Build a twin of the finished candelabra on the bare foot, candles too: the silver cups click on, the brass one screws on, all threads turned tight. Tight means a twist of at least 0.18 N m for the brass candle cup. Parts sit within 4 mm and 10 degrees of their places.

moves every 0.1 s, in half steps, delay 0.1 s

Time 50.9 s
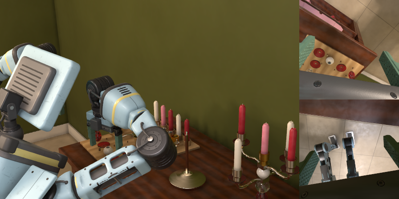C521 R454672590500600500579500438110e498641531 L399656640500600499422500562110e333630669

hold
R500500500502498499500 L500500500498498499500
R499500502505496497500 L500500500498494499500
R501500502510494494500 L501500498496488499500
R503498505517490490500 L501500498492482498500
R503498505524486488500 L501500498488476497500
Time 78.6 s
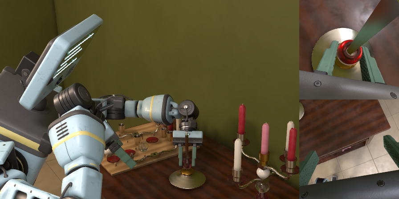C521 R477640520553582521536500407110e457638446 L524710622492574434401500512036e453671678

hold
hold
hold
L500498500500500500518
hold
hold
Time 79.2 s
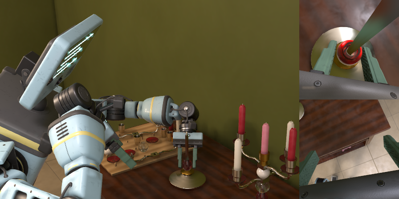C521 R477640520553582521536500407110e457638446 L524711622492574434401500512049e453672678

hold
L501496504
L501488511
L499478525
L492468543
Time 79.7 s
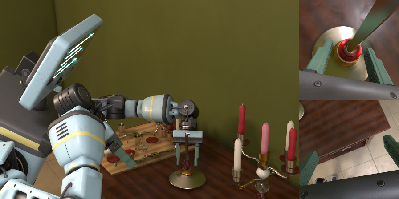C521 R477640520553582521536500407110e457638446 L524709624492574434401500512054e453671679

L476472562500500500505e473478538
L455486572
L441498577
L437506576
L437508576
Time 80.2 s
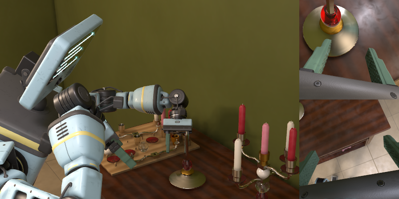C521 R477640520553582521536500407110e457638446 L513705642492575434401501512059e443667690

L438508574
L435508575
L435508575
L438506574
L438506574
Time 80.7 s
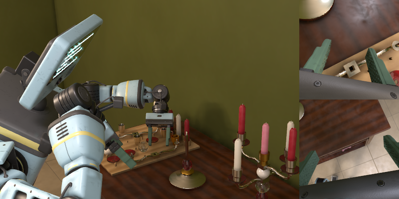C521 R477640520553582521536500407110e457638446 L495707665493575434401501512059e421662703

L440508572
L447506564
L457504548
L472504534
L484502518
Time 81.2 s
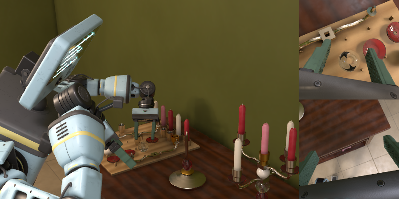C521 R477640520553582521536500407110e457638446 L482708680493575434401501512059e411657707

L496502507499500502500
hold
hold
hold
L498506499
L498518499
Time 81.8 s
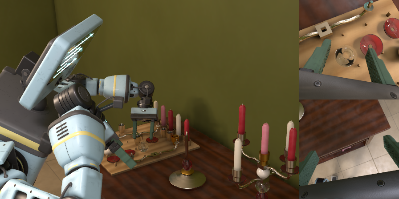C521 R477640520553582521536500407110e457638446 L481709682492574434401500512059e410657708

L501534498
L501544498
L500542500
L500534500
L500524500
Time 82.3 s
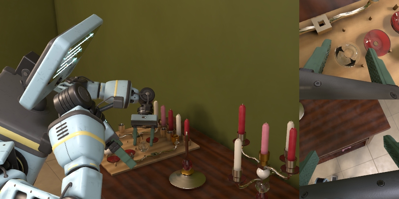C521 R477640520553582521536500407110e457638446 L481717681492574433401500512059e411660707

L500518500
hold
hold
L500500500500502500478
hold
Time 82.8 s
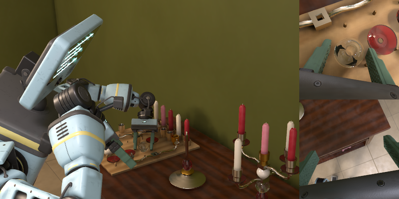C521 R477640520553582521536500407110e457638446 L481722681492574434401500512059e411661706

L500500500500500500500
hold
hold
L500500500500500500492
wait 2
L501488498
L504474495
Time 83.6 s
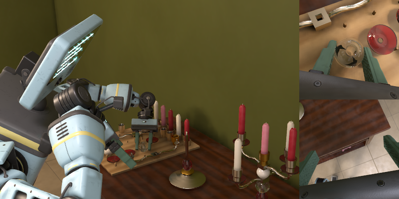C521 R477640520553582521536500407110e457638446 L481722681492574434401500513043e412661706

L518456482
L531444465
L543438450e527494493
L550436441
L555434439
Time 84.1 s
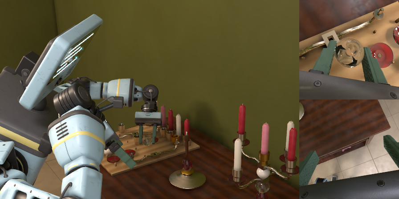C521 R477640520553582521536500407110e457638446 L487710674491574434401500513043e415660706

L555434439
L553434438
L553434438
L553436438
L553436438
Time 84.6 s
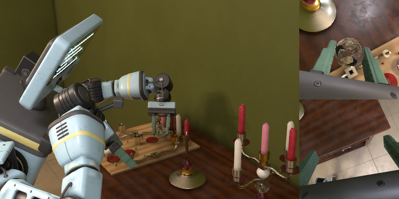C521 R477640520553582521536500407110e457638446 L501691657491574434401500513043e430660700

L553434438
L552436440
L549440443501498498500
L541450451
L529462464
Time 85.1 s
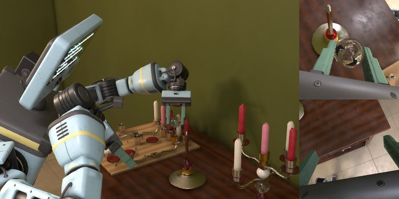C521 R477640520553582521536500407110e457638446 L516674640491574434401500513043e447657689

L519478478
L509490490
hold
hold
hold
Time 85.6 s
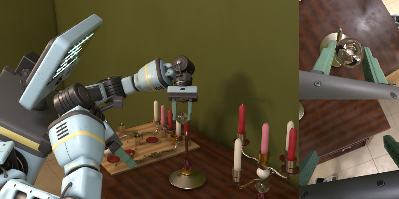C521 R477640520553582521536500407110e457638446 L520668635492575434401500512043e453654684

L503500488
L508500473
L513500454
L518502443e524494475
L515510452
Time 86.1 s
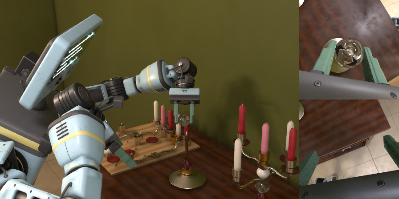C521 R477640520553582521536500407110e457638446 L522669627492574434401500512043e455654681

L508520473
L503526488
L501532498
L500542500
L499552502
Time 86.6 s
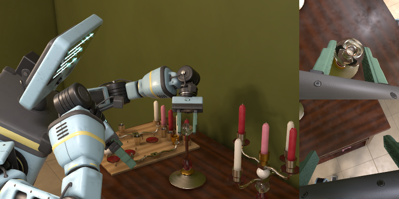C521 R477640520553582521536500407110e457638446 L524675622492574434401500512043e457656679

L500570500
L500580500
L498576499
L498564499
L500544500
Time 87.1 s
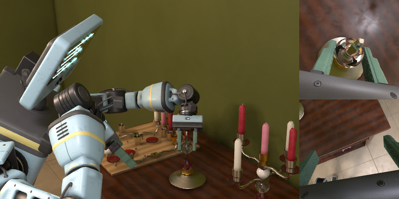C521 R477640520553582521536500407110e457638446 L524695622492574434401500512043e455665680

L501526498
L500512500
hold
hold
L500500500500500500516
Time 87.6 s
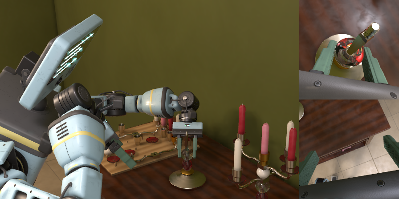C521 R477640520553582521536500407110e457638446 L524700622492574434401500512043e454667679

hold
hold
hold
L500498500
L502490509
L501480519500502500485
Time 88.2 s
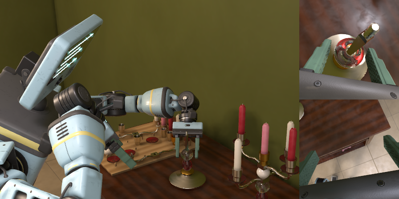C521 R477640520553582521536500407110e457638446 L524700622492574434401500512059e454667679

L493474540
L483474553502506499500
L476486549510518494500
L474502540515528492500
L468514541517532490500
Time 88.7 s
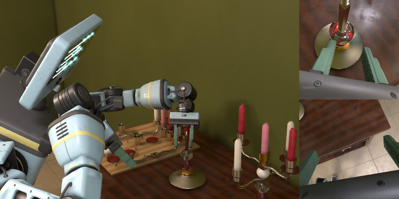C521 R477640521553582521536500407110e457638446 L520695633488578438402503522044e452664683

L462520545517532490500
L457522548515532490500
L457522550515532492500
L459520551517532492500
L461518549517532490500
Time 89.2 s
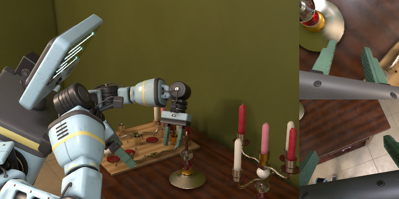C521 R477640520553582521536500407110e457638446 L509700646480587456414506551044e446662688

L461520549515534490500
L461520549515532490500
L461520551517532490500
L461520549517532490500
L465516544515530492500
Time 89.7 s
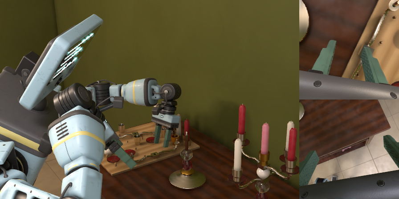C521 R477640520553582521536500407110e457638446 L499706660479595477434504575044e438661695

L470514541512526493500
L477512529510518494500
L486508519507512496500
hold
L499500502
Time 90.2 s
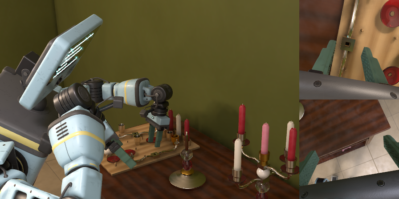C521 R477640520553582521536500407110e457638446 L493709669482598490450500586044e430660700

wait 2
L498508499
L499520498
L499536498e498504499
L500548500e498506499
L500548500
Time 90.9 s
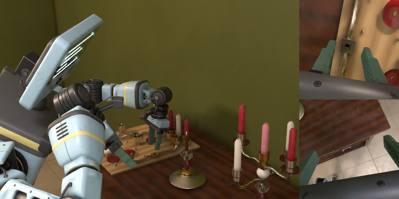C521 R477640520553582521536500407110e457638446 L492713668482598490450500586044e429660700

L500540500
L502526501
L500518500
hold
L500502500
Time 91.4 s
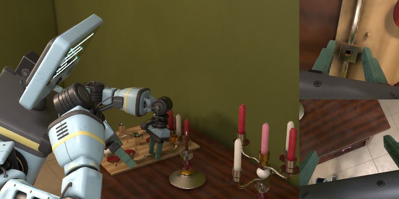C521 R477640520553582521536500407110e457638446 L492723668482598490450500586044e429663700

L500500500500500500472
hold
hold
hold
hold
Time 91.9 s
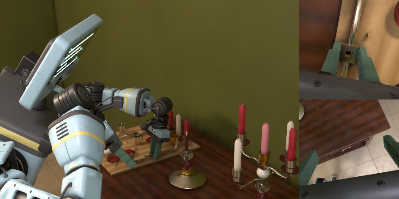C521 R477640520553582521536500407110e457638446 L492723668482598490450500586028e429663700

hold
L501488498
L501474498500498500500
L504462495500490500500
L504456493500482500500
L508452488500474500500
L511448484500466500500
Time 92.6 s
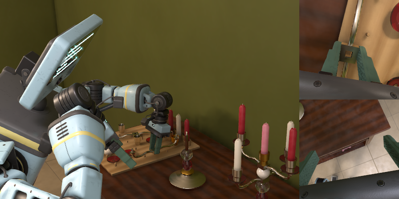C521 R477640520553582521536500407110e457638446 L493716667483598488443500582027e429661700

L512444480500464500500
L512444479500464500500
L516446473500464500500
L519446470500464500500
L517456469501464498500
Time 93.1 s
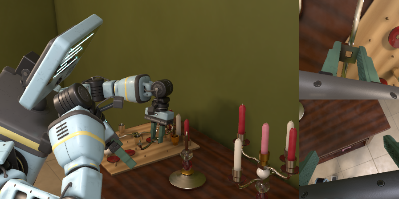C521 R477640520553582521536500407110e457638446 L497700661488598483417499556027e433657699

L516466473501464498500
L519470470500464500500
L522466467498464499500
L523466463498464499500
L523466461500464500500
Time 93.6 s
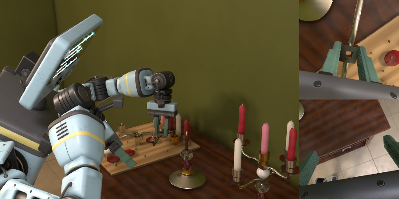C521 R477640520553582521536500407110e457638446 L501691653494598480404500528027e437656697

L523466463501466498500e525486484
L523466463501466498500e525484484
L523464461500464500500e528486481
L523464461500464500500
L525464461500464500500
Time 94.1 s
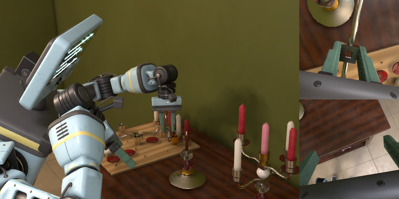C521 R477640520553582521536500407110e457638446 L508682643501598479400500494027e444653692

L523466463500464500500
L523466463501464498500
L523466463501464498500
L523466463500464500500
L522470465500464500500e524472475
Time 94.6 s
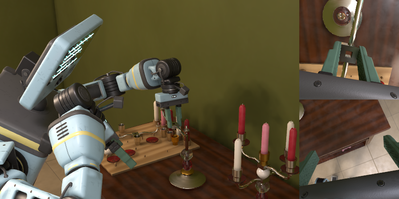C521 R477640520553582521536500407110e457638446 L514672632508598481408500460027e452649685

L519482470501468498500e515470483
L515494477499472498500e512482487
L510506486498480499500e506498493
L506510493500486500500e503502497
L502506499
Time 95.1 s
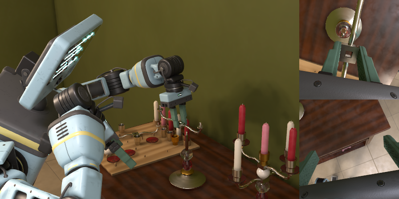C521 R477640520553582521536500407110e457638446 L519669625513598484423500436027e457645680

hold
L498500499
hold
L502500501
L513500497
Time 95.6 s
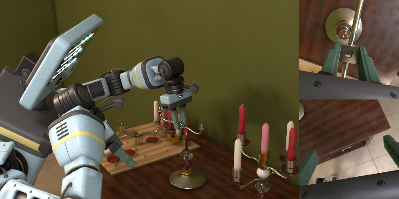C521 R477640520553582521536500407110e457638446 L519670624514598484425500434027e457645680

L523504494
L525514492
L522522496
L513526497
L502530499
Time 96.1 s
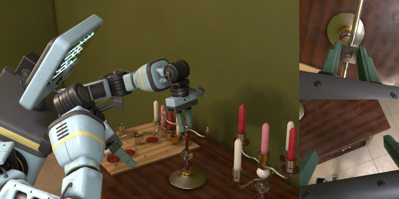C521 R477640520553582521536500407110e457638446 L524673623514598484425500434027e459646677

L500538500
L500548500
L500558500
L499560502
L498544501
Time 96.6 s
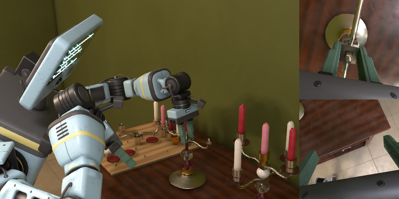C521 R477640520553582521536500407110e457638446 L525685623514598485425500434027e458652678

L498526499
L500510500
L500506500
L500506500
hold
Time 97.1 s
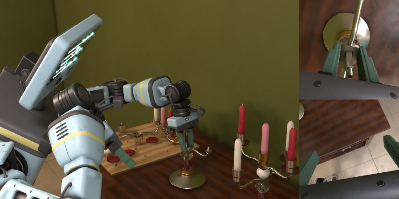C521 R477640520553582521536500407110e457638446 L525691623514598484425500434027e457655679

L500500500500500500500
hold
hold
hold
L500498500
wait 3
L500498500500500500516
L500500500
hold
hold
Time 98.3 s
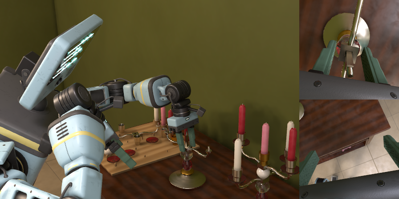C521 R477640520553582521536500407110e457638446 L525691623514598484425500434043e457655679

hold
L498496501
L497486503500500500511
L484472506
L464456511
L437464511498504499500
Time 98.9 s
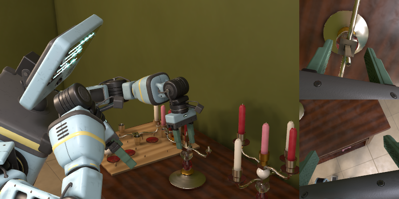C521 R477640520553582521536500407110e457638446 L522687624514598484425500434054e457653680

L412486511496506499500
L401502514496506499500
L399502519498506499500
L399496528496506499500
L403490535496506499500
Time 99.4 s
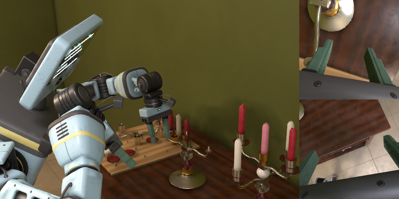C521 R477640520553582521536500407110e457638446 L497684629515597481422500438054e442653693

L408484545496506499500
L413484552496506499500
L417494560496506499500
L421510565496508501500
L429526567496508501500
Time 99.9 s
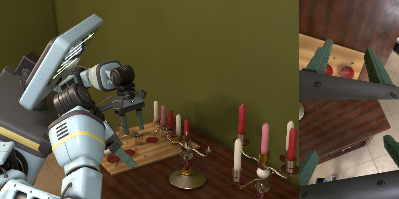C521 R477640520553582521536500407110e457638446 L473681643516596477418500442054e415648707

L438542566496506499500
L442554567498506499500e380466497
L446558566498506499500e395470489
L449560564497506497500e407474482
L448562566497506497500e417472479
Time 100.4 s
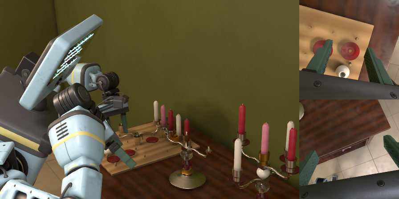C521 R477640520553582521536500407110e457638446 L457694661516595473415500447054e381639709

L451556563496506499500
L455552556498506499500
L465542544
L477526529500502500500
L487514515
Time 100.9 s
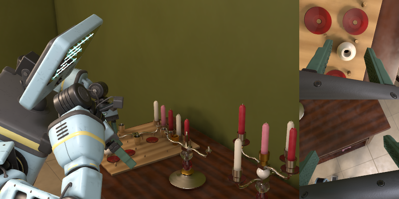C521 R477640520553582521536500407110e457638446 L446708676516594470413500451054e364633704

hold
L499500502500500500500
hold
hold
L500504500
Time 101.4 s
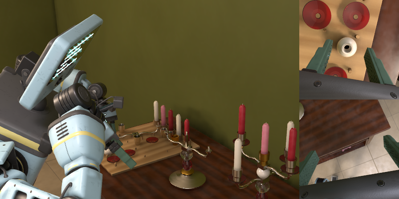C521 R477640520553582521536500407110e457638446 L445709677516594470413500451054e363633703

L500512500
L500528500
L500542500
L502544501
L500540500
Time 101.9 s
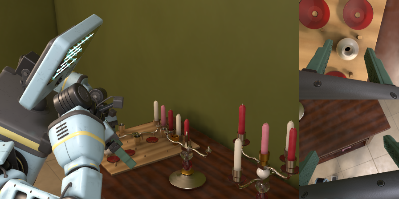C521 R477640520553582521536500407110e457638446 L445716677516594470413500451054e365633704

L500530500
L500520500e503510503
L500512500
hold
hold
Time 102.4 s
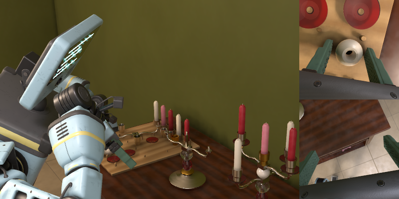C521 R477640520553582521536500407110e457638446 L445722677516594470413500451054e368635705

L500500500500500500478
hold
hold
hold
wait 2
L501486498
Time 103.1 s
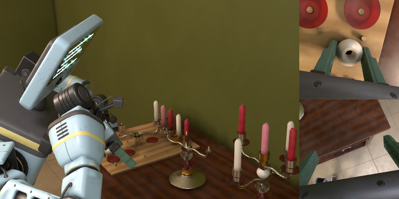C521 R477640520553582521536500407110e457638446 L445722677516594470413500451041e368635705

L503470497
L515448490
L530428481
L543416473
L553414467
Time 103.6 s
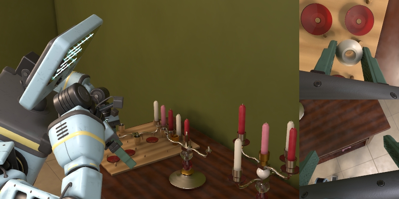C521 R477640520553582521536500407110e457638446 L448711675516594470413500451041e367634705

L563424460e559528519
L573438454
L581448448
L584456447
L586456445
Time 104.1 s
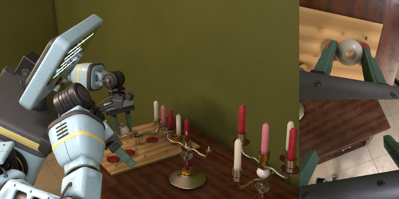C521 R477640520553582521536500407110e457638446 L466692663516594470412499452041e386641710

L586456445
L584458445501500498500
L584458445
L584456445e610506464
L584456445e603496458
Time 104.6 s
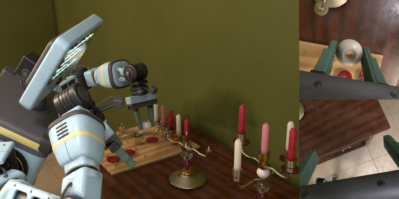C521 R477640520553582521536500407110e457638446 L489680648516594470412499452041e418649706

L586456445
L584460447
L579466449
L569476455
L548494470
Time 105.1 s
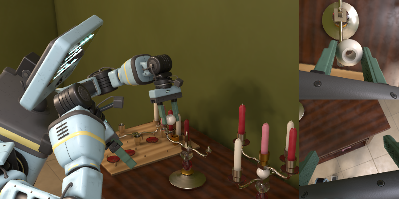C521 R477640520553582521536500407110e458638446 L512669633516594470412499452041e445647691

L525512484
L510512494
hold
hold
hold
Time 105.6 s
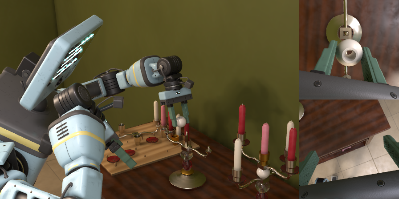C521 R477640520553582521536500407110e458638446 L519669628516594470412500452041e451647686

L508502492
L518502482
L524508475
L524514475
L515522485
